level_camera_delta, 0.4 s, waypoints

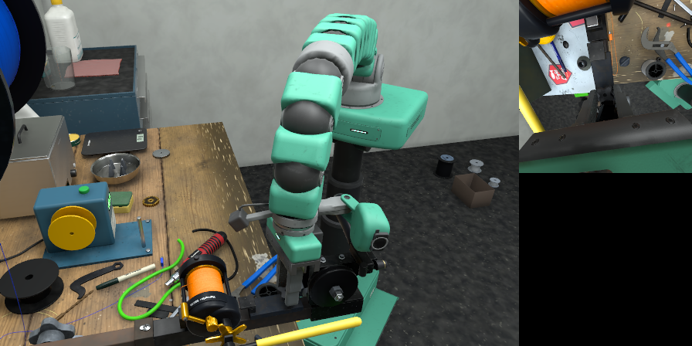R 47 539 507, -5 99 -13, -31 11 94, 29. Camera 736, 0 53 85, 100 0 0

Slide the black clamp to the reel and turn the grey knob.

R494500500500500500492
